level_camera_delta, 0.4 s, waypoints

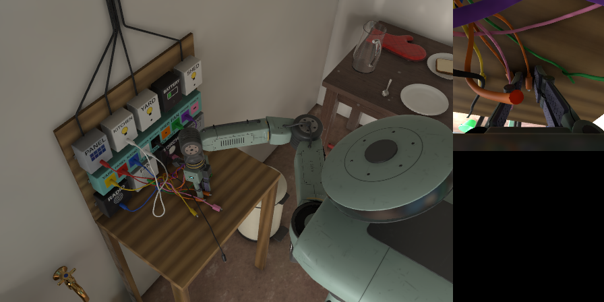R -89 1230 856, 10 99 -4, 37 0 93, 22. Base. Camera 1250, 0 77 64, 100 0 0

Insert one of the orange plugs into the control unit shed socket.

R501502500499500499478 B500500500
